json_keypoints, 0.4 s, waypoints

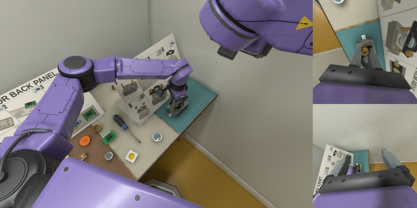R 483 -70 467, 74 -27 -62, -34 -94 0, 94. L 519 62 102, 0 0 -100, 78 63 0, 23. Base. Head 18 56. Camera 117 22 672, 53 17 -83, 31 -95 0
{"right": {"points": [394.0, -37.8, 540.7, 502.4, -16.2, 466.9, 463.6, -123.3, 466.5]}, "left": {"points": [519.5, 62.0, 221.7, 535.6, 75.9, 101.7, 502.3, 49.1, 101.7]}, "base": [0.0, 0.0, 0.000], "head": [0.316, 0.976]}

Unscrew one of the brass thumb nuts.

{"right": {"points": [395.1, -37.4, 539.8, 503.4, -15.8, 466.0, 464.6, -123.0, 465.6]}, "left": {"points": [518.9, 61.8, 219.7, 546.4, 69.7, 99.8, 491.4, 55.3, 99.7]}, "base": [0.0, 0.0, -0.001]}
